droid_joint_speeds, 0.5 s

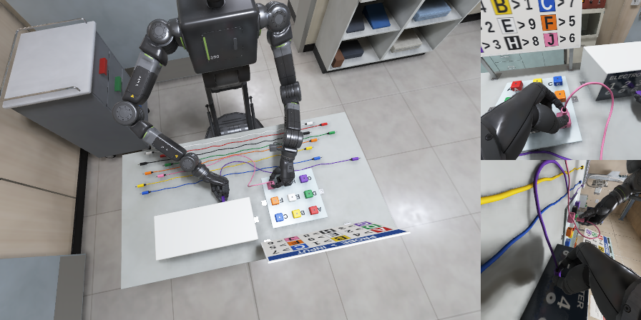R joints 63 41 -94 83 11 -6 -7, 601 -130 46, 84 0 -54, 0 100 0, 2, tips 16 34 124, 16 58 126, 7 45 62, -10 43 56, -22 41 51. L joints 28 13 -19 87 27 -62 39, 581 100 64, 9 -54 -84, -99 -17 0, 2, tips 15 -35 124, 16 -59 126, 7 -45 63, -10 -43 56, -22 -42 51. Torso joints 350. Base. Camera 810 -48 1003, -36 3 -93, 19 98 -5

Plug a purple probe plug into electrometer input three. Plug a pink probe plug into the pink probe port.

[0.06, -0.04, -0.06, -0.09, 0.04, 0.06, 0.01, 1.00, 0.002, 0.017, -0.008, 0.004, -0.018, -0.010, 0.000, 0.000, 0.000, 0.000, 0.000, 0.000, 0.000, 0.000, 0.000, -0.02, 0.00, 0.00, -0.03, 0.00, 0.05, -0.02, 1.00, 0.003, -0.016, -0.008, 0.002, 0.018, -0.010, 0.000, 0.000, 0.000, 0.000, 0.000, 0.000, 0.000, 0.000, 0.000, 0.000, 0.000, 0.000, 0.000]
